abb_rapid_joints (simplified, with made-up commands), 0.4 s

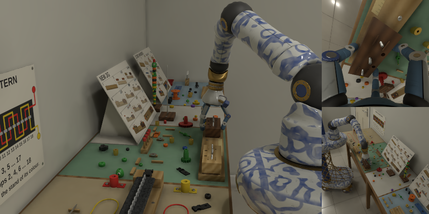R joints 53 59 -26 76 36 52 -90, 303 -522 50, 11 0 -99, 99 0 11, 86, tips 0 -53 147, 43 26 147, -43 26 146. Torso joints 566. Base. Camera 294 818 503, 15 -95 -27, -99 -15 -1
MoveAbsJ [52.6,58.5,-25.7,75.7,36.2,52.0,-89.8], v10, fine, tool0;
g_MoveTo 86.5;
Set_thumb [0.0,-52.7,146.6];
Set_index [43.3,26.0,146.6];
Set_middle [-43.4,26.0,146.4];
Set_torso [566.1];
Set_base [0.0,0.0,0.0];

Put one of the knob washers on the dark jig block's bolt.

MoveAbsJ [52.4,57.3,-26.0,75.8,35.6,53.0,-89.4], v20, fine, tool0;
g_MoveTo 86.1;
Set_thumb [0.0,-52.0,146.6];
Set_index [43.7,26.1,146.8];
Set_middle [-43.8,26.0,146.2];
Set_base [0.0,0.1,0.0];
